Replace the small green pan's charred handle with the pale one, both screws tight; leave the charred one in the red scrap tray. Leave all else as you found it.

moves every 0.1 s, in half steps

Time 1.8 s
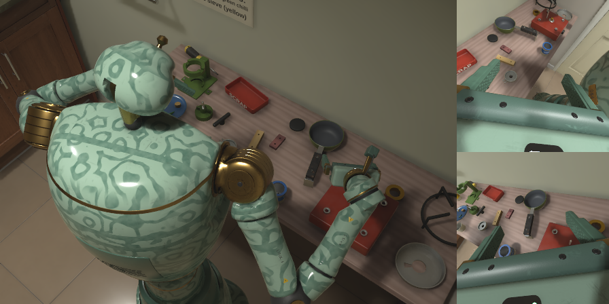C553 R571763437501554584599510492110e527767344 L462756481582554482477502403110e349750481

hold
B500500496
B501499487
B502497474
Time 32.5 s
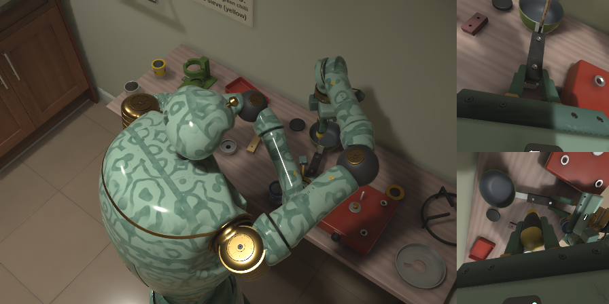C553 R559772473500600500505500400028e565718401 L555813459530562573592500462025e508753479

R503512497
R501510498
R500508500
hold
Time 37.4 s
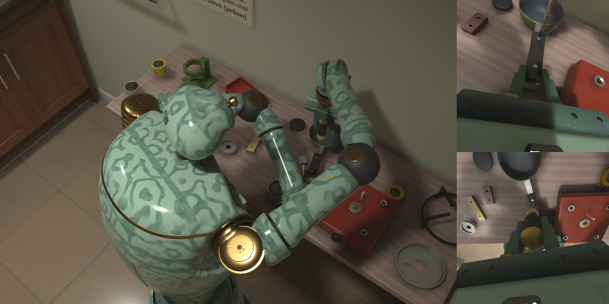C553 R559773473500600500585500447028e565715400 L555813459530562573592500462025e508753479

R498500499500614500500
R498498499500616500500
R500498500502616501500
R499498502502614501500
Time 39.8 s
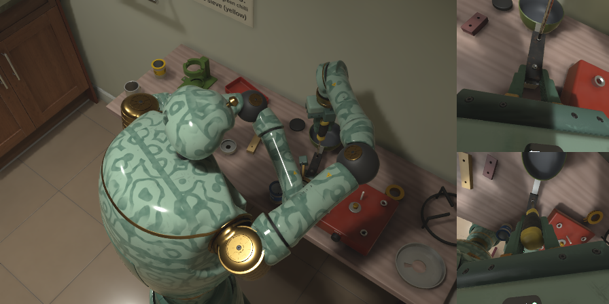C553 R560775473500600500598500520028e564714400 L555813459530562573593500462025e508753479

R500504500498390499500
R500504500499388497500
R500504500499388497500
R500504500498388499500
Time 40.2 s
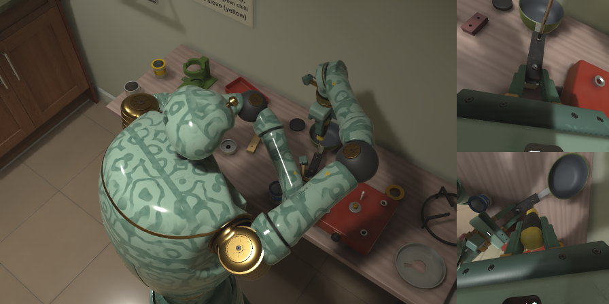C553 R560775473500600500555500583028e564713401 L555813459530562573593500462025e508753479

R500504500498388499500
R500504500498390499500
R500504500498390499500
R500504500498388499500
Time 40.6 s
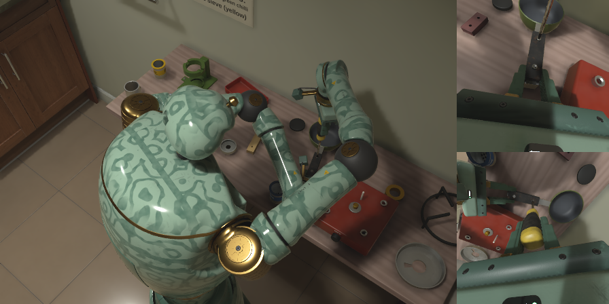C553 R560774473500600500480500598028e563712401 L555813459530562573593500462025e508753479

R500504500499388497500
R500504500499396497500
R500504500500432500500
hold
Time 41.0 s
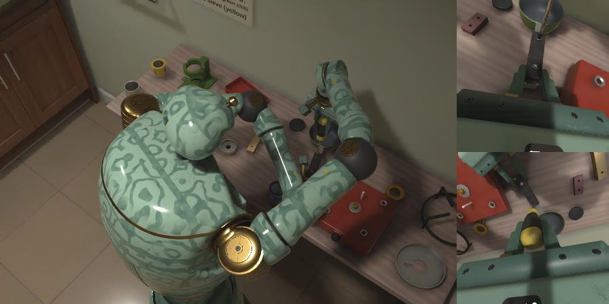C553 R560774473500600500423500564028e563711401 L555813459530562573593500462025e508753479

hold
hold
R498496499
R498490499500506500500
R500490500500544500500
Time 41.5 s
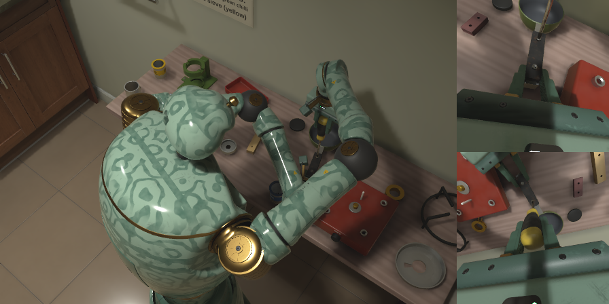C553 R560774473500600500423500564028e563711401 L555813459530562573593500462025e508753479

R501494498500588500500
R501498498500610500500
R501498498500614500500e505510498
R498498499502614501500
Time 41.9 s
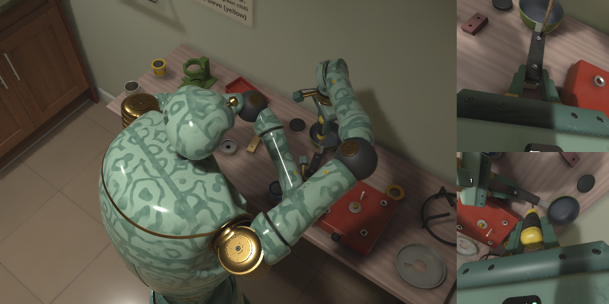C553 R560773473500600500484500599028e563712401 L555813459530562573593500462025e508753479

R498500499502614501500
R498498499500614500500
R499498497500614500500
R498498499502614501500
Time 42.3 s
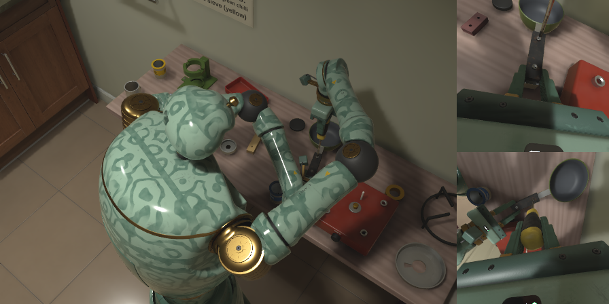C553 R560773473500600500562500578028e564713401 L555813459530562573593500462025e508753479

R498500499502614501500
R498500499500614500500
R498500499500616500500
R498498499502616501500
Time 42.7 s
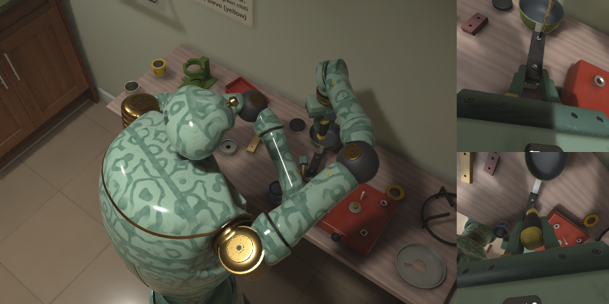C553 R560773473500600500600500507028e564714400 L555813459530562573593500462025e508753479

R498498499502614501500
R498498499500614500500
R498498499500614500500
R497498501500616500500
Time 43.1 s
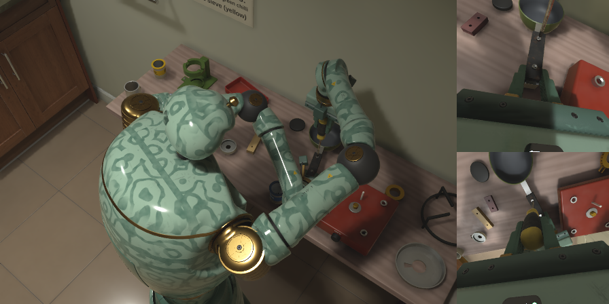C553 R559773473500600500573500431028e565715400 L555813459530562573593500462025e508753479

R498500499502616501500
R500500500502616501500
R500498500502614501500
R499498502499614502500
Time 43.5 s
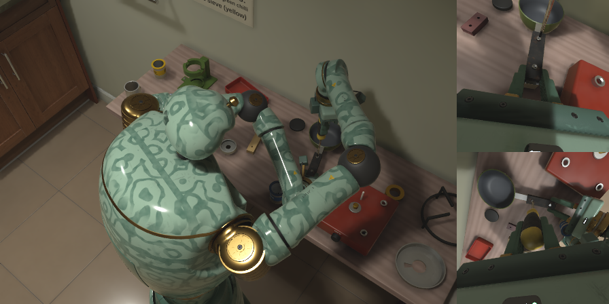C553 R559773473500600501497501400028e566717400 L555813459530562573593500462025e508753479

R499500502499610502500
R499504502500586500500
R500506500500556500500
R498508499500528500500
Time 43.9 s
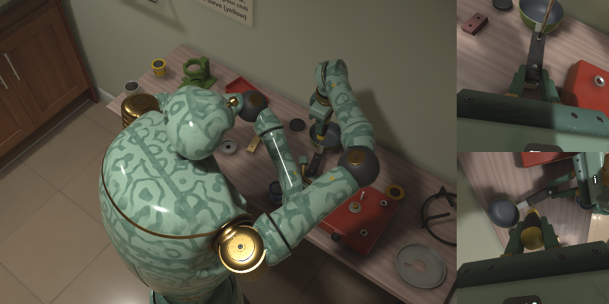C553 R559774473500600500439500420028e566719401 L555813459530562573593500462025e508753479

R498506499500502500500
R499504497500456500500
R499504497500416500500
R499504497498394499500
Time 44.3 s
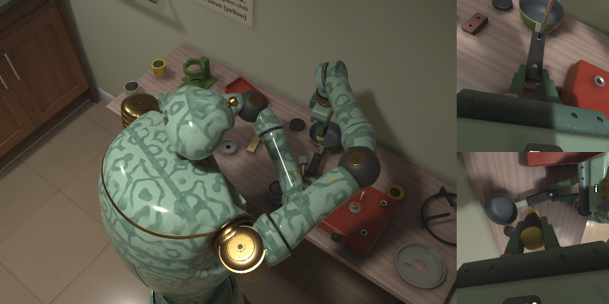C553 R559774473500600501461500408028e566718400 L555813459530562573593500462025e508753479

R498504499498390499500
R498504499498390499500
R499504497498388499500
R499504497498388499500
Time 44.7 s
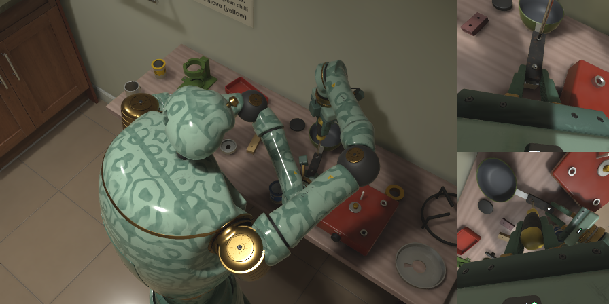C553 R559774473500600500538500408028e565716400 L555813459530562573593500462025e508753479

R501504498498390499500
R501504498498390499500
R501504498498388499500
R501504498498388499500
